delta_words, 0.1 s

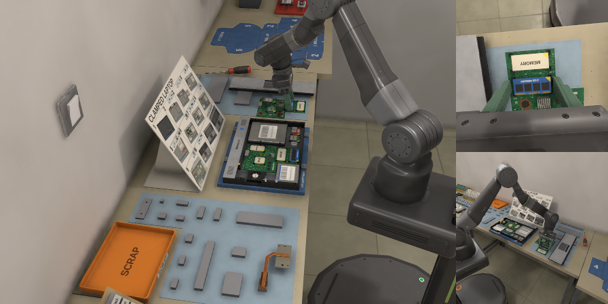R 208 924 1516, 24 97 -5, -17 0 -98, 70. Base. Camera 1744, -1 60 80, 100 2 0

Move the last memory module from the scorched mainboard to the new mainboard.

R right 0 tipaway 0 close 40 B500500500
